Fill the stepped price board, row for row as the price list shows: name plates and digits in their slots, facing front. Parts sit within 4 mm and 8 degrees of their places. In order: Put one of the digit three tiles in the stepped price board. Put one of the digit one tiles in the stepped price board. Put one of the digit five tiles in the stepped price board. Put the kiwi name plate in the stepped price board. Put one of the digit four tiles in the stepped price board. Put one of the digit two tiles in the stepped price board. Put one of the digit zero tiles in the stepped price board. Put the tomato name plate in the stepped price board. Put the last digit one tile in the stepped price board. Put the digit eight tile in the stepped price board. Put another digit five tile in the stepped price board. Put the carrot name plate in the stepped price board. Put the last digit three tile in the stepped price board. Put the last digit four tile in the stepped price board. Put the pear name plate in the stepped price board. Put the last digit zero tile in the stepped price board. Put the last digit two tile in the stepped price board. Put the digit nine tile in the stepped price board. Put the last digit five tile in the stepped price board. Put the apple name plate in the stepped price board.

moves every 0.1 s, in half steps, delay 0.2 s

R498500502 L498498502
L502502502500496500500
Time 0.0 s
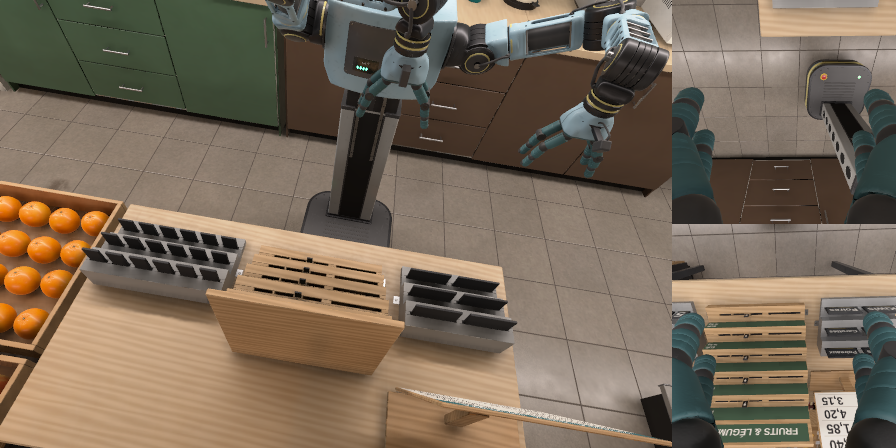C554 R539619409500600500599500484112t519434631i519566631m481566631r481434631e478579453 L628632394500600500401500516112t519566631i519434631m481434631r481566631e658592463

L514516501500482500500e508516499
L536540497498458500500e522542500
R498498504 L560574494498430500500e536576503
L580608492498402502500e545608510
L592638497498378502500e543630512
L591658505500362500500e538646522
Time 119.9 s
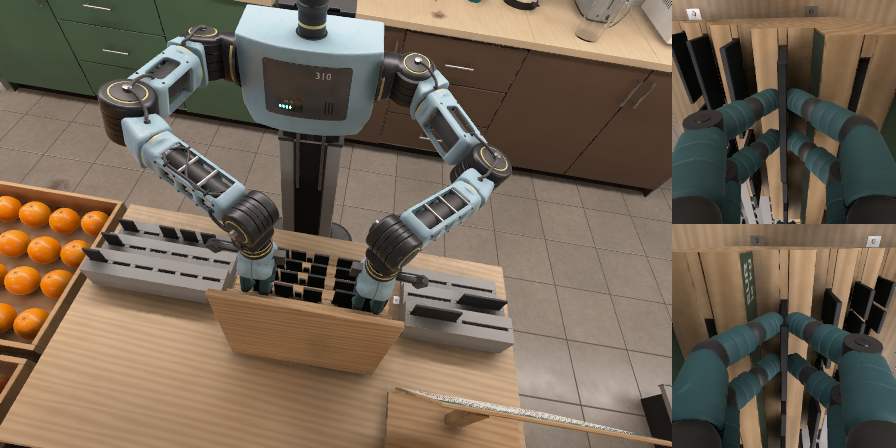C554 R477678340500600501513499599000t519492631i519509631m481508631r481491631e418615389 L530677332496600502483502401000t519507630i519491630m481492632r481508632e585634385

R500504502 L496512502500500494500
L496510504
R498500502 L498506504
hold
hold
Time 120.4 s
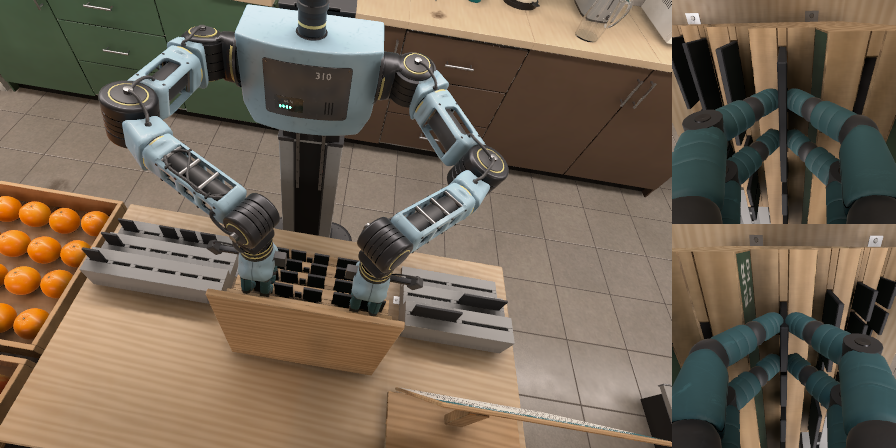C554 R477679340500600501513499599000t519492631i519509631m481508631r481491631e418616389 L530679332500600502483502401000t519507630i519491630m481492632r481508632e584635385

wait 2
Rt500510495i500482490m500482490 Li500517491m500520489r500480489
R500502504t500505498i500491496m500491496r500509496 L498502502t500495498i500508497m500510496r500490496
Rt500499500i500501500m500501500r500499500 Lt500501500i500499500m500499500r500501500
R500500504t500498500i500503500m500502500r500498500 L500500504t500502500i500498500m500498500r500502500
R498494504t500496500i500504500m500504500r500496500 L500494504t500504500i500496500m500496500r500504500
R498482504t500492500i500508500m500509500r500492500 L500486504t500509500i500492500m500491499r500510499
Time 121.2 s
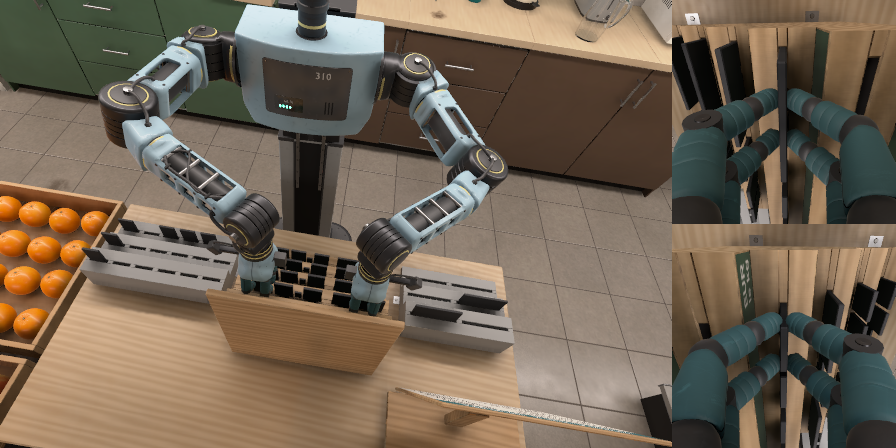C554 R477679340500600501513499599001t519491631i519509631m481508631r481491631e418616389 L530680332500600502483502401001t519508631i519490631m481491632r481508632e584635385

R496470504i500506500 L500474504i500492500r500509499
R486456506m500505500r500496500e488476508 L504460504t500505500i500497500m500495499r500505499
R468448510 L510448506
R436456519 L532448510
R404474525 L556458515
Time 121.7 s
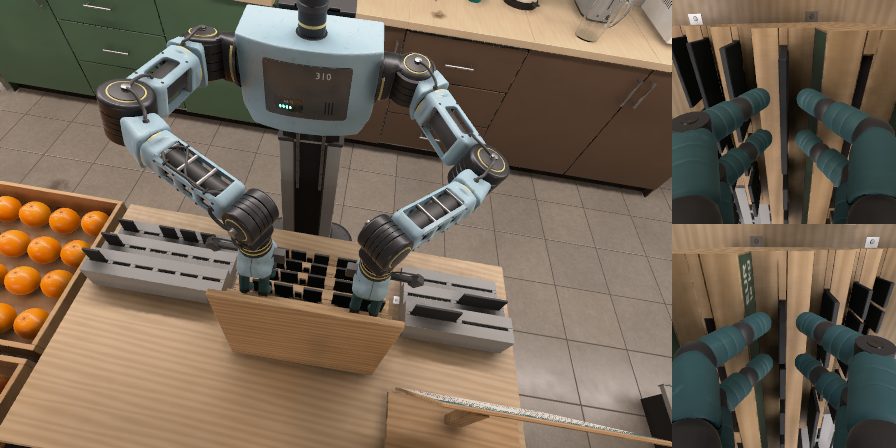C554 R476676340500600501513499599018t519483631i519517631m481517631r481482631e418615390 L530676332500600502483502401019t519517631i519482631m481482631r481518631e584634385

R378494531 L584480521m500501500
R364510533e393506557 L602500525
R358520537e395510565 L614518527500498500500
R356526538e401514571 L620526527
R354528538e409518575 L620534527
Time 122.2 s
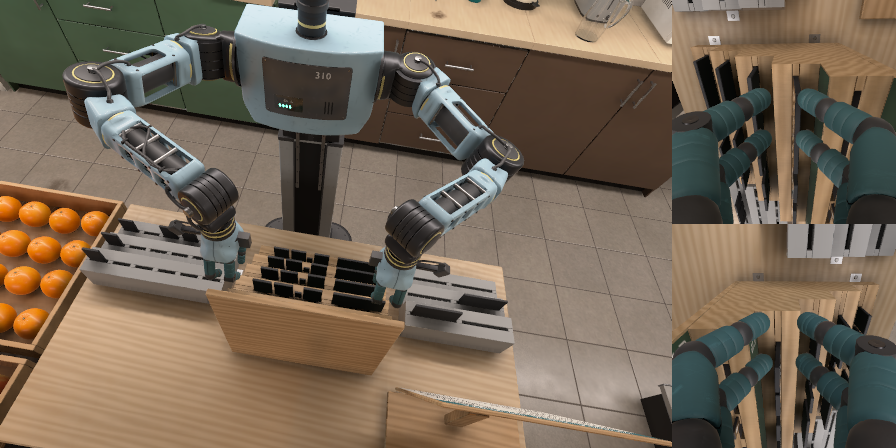C554 R458671345500600500513500599019t519482631i519517631m481517631r481482631e402612397 L542670335500600502483501401019t519517631i519483631m481482631r481518631e593631389

R354528538500502500500e417522579 L620538527
R354528538e425520583 L618542527498500498500
R356530538 L616542527498498498500
R356530538 L616542527
R356530538 L618542525
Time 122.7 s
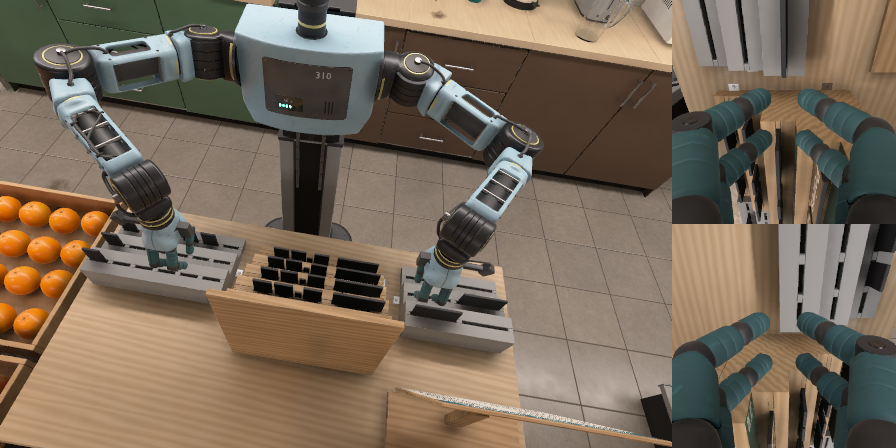C554 R429676352501600500513500599019t519482631i519517631m481517631r481482631e382616413 L566677339499600501484501401019t519517631i519483631m481483631r481518631e607632403

R356528536 L618542525
R356530536 L618544525
R358532535 L614546527
R360536535 L612548525498498498500
R368546533 L602550523
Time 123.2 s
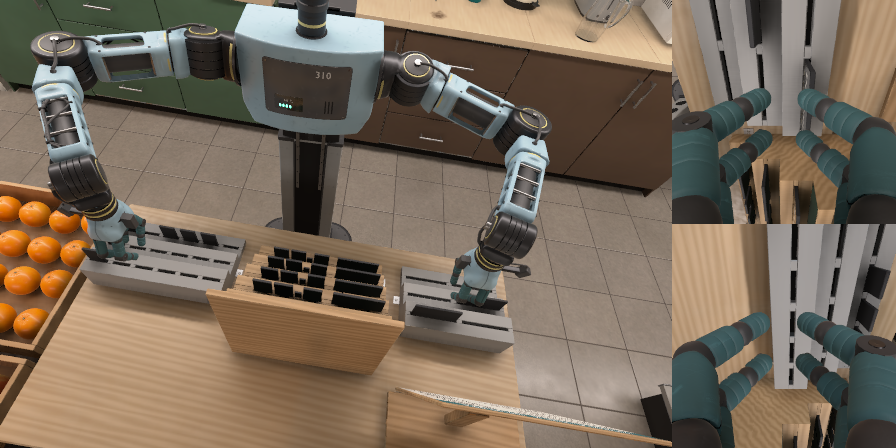C554 R401682359501600500514500599019t519482631i519517631m481517631r481482631e372621431 L589686344500600501485501401019t519517631i519483631m481483631r481518631e615632416

R382556531 L590550521
R414566523 L570550517
R448568515 L552548513
R476560506 L532540508
R490546504 L518530504
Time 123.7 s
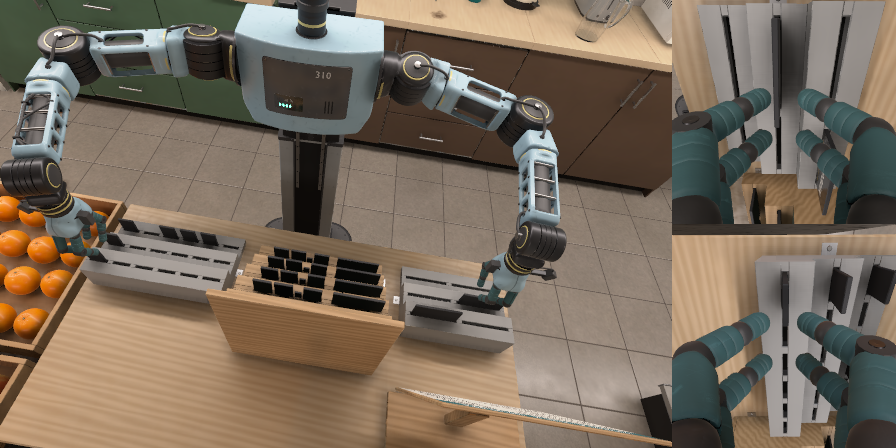C554 R376692365501600500514500599019t519482631i519517631m481517631r481482631e369625441 L609696347500600500486500401018t519517631i519483631m481483631r481518631e619631423

L508518504
R500512504
Re500494498
hold
hold
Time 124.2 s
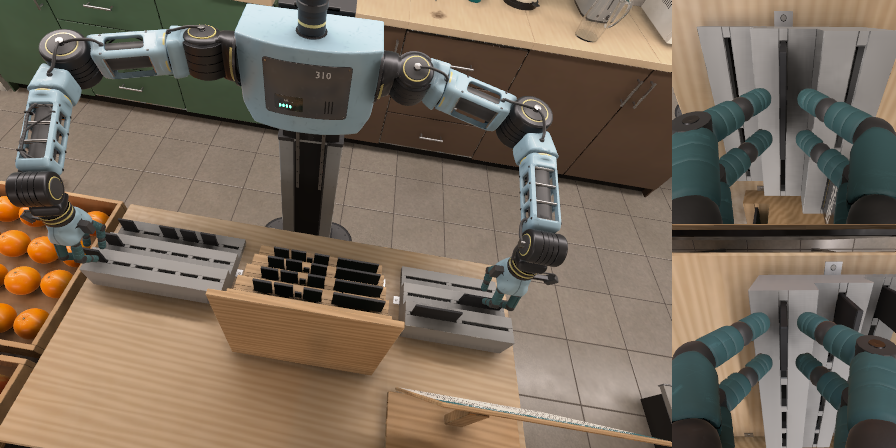C554 R373701366501600500514500599019t519482631i519517631m481517631r481482631e369626440 L614702348500600500486500401018t519517631i519483631m481483631r481518631e619632424

hold
hold
R500502500t500505500i500495500m500494500r500505500
R500504498500502502500
Rt500505500i500495500m500494500r500505500
R500502500t500505500i500495500m500494500r500505500
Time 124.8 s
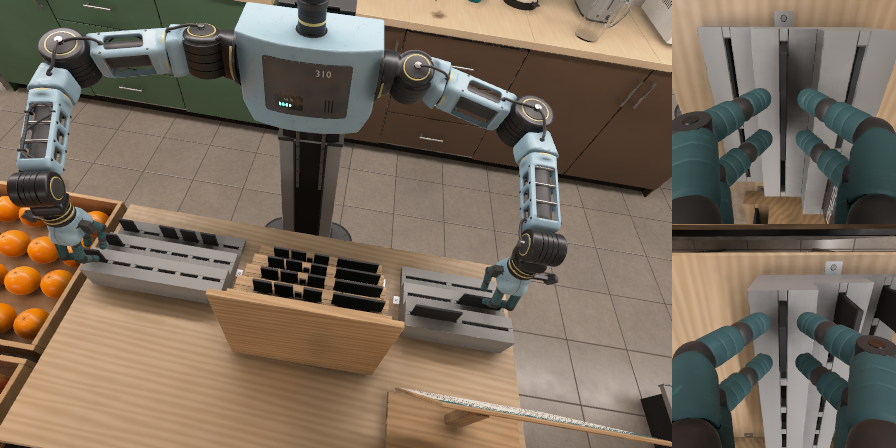C554 R373701366501600500514500599017t519483631i519517631m481516631r481483631e369626440 L614702348500600500486500401018t519517631i519483631m481483631r481518631e619632424

Rt500505500i500495500m500494500r500505500
Rt500505500i500495500m500494500r500505500
R500488502t500501500i500498500m500499499r500501500
R502474502t500504498i500493497m500491496r500508497
R506452502t500509496i500486493m500484492r500515493
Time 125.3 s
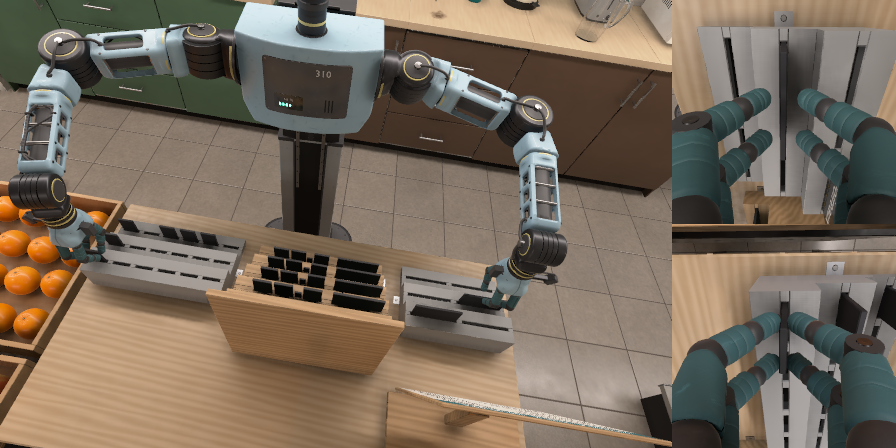C554 R373702366500600500515500599003t519491631i519510631m481509632r481489632e369626439 L614702348500600500486500401018t519517631i519483631m481483631r481518631e619632424

R514430502498500500500t500513494i500481490m500479489r500520490
R540416500496500500500t500512494m500480489r500519490
R570414497496500500500
R598422493496500500500
R618432489494500500500
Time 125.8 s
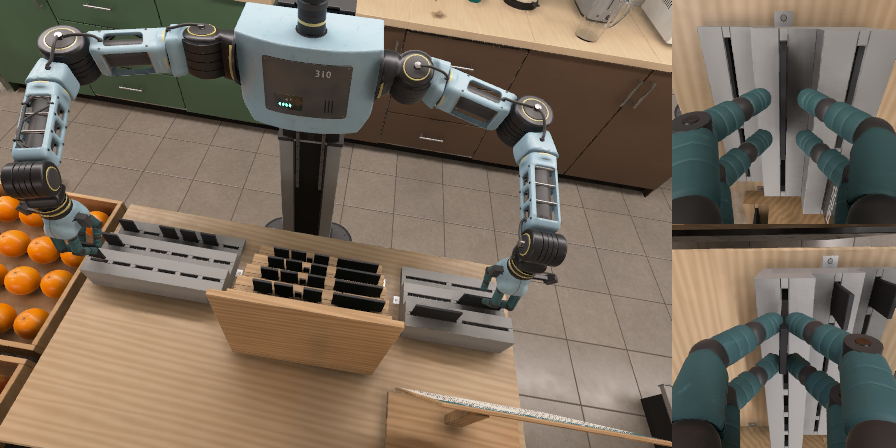C554 R375692366500600499515501599000t519492631i519509631m481507631r481491631e369624442 L613702348500600500486500401018t519517631i519483631m481483631r481518631e619632424

R628444487494500500500e512478460 Le500504498
R634452485494500500500
R636458485494500500500
R636462483494500500500
R636464479492500500500
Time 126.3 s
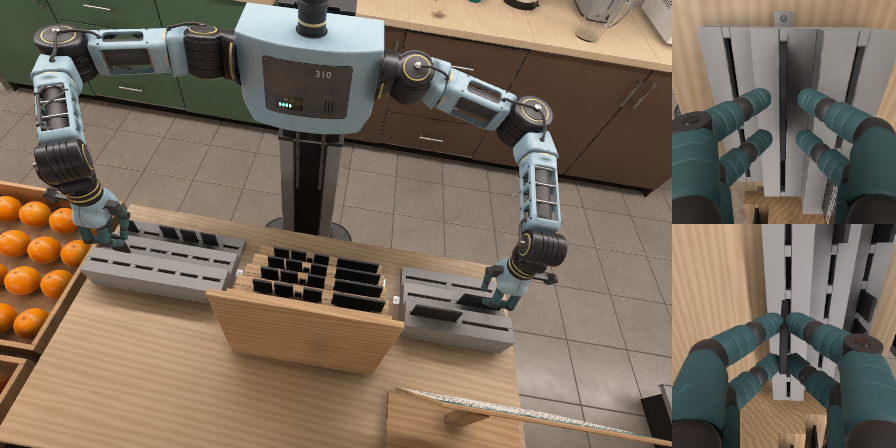C554 R397679362499600495515505599000t519492630i519509631m481507631r481491631e370621437 L614702348500600500486500401018t519517631i519483631m481483631r481518631e619632424

R636466477492498500500e541472420
R636466475492498498500e549468417
R636466473492500498500e559464415
R634464471490500498500
R634464469490500500500
